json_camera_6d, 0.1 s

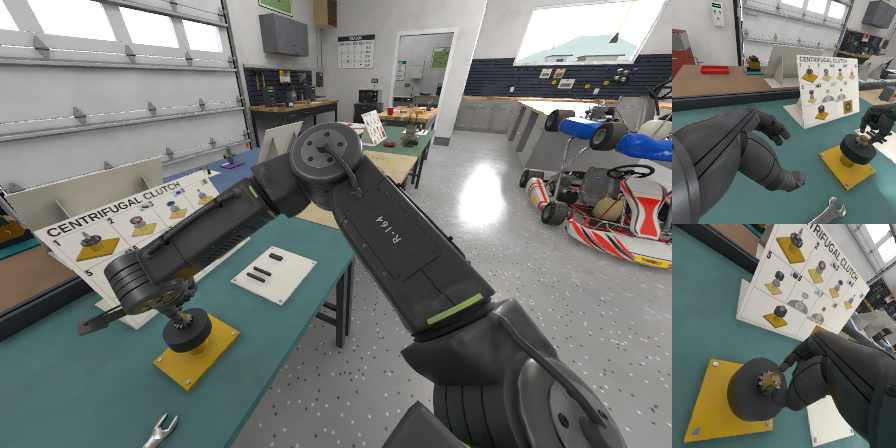R -322 184 461, 0 84 54, -57 -45 69, 15, tips 13 20 104, 13 58 105, 5 36 62, -9 34 55, -18 33 50. L -424 258 220, 41 23 88, 83 30 -46, 46, tips 13 -10 105, 20 -68 105, 5 -69 106, -8 -33 55, -18 -33 50. Base. Camera 540, 0 -84 -54
{"right": {"position": [-0.322, 0.184, 0.461], "rotation": [-0.822, 0.311, -0.477, -0.570, -0.447, 0.690], "gripper": 0.015, "thumb": [0.013, 0.020, 0.104], "index": [0.013, 0.058, 0.105], "middle": [0.005, 0.036, 0.062], "ring": [-0.009, 0.034, 0.055], "little": [-0.018, 0.033, 0.050]}, "left": {"position": [-0.424, 0.258, 0.220], "rotation": [0.371, -0.926, 0.064, 0.833, 0.302, -0.463], "gripper": 0.046, "thumb": [0.013, -0.010, 0.105], "index": [0.020, -0.068, 0.105], "middle": [0.005, -0.069, 0.106], "ring": [-0.008, -0.033, 0.055], "little": [-0.018, -0.033, 0.050]}, "base": [0.000, 0.000, 0.000]}

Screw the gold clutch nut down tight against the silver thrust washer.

{"right": {"position": [-0.323, 0.181, 0.459], "rotation": [-0.691, 0.396, -0.605, -0.722, -0.375, 0.581], "gripper": 0.010, "thumb": [0.013, 0.021, 0.104], "index": [0.013, 0.055, 0.105], "middle": [0.005, 0.037, 0.062], "ring": [-0.009, 0.034, 0.055], "little": [-0.018, 0.033, 0.051]}, "left": {"position": [-0.424, 0.258, 0.220], "rotation": [0.372, -0.926, 0.064, 0.833, 0.302, -0.463], "gripper": 0.046, "thumb": [0.012, -0.010, 0.105], "index": [0.020, -0.069, 0.105], "middle": [0.005, -0.069, 0.106], "ring": [-0.008, -0.033, 0.055], "little": [-0.017, -0.032, 0.050]}, "base": [0.000, 0.000, 0.000]}
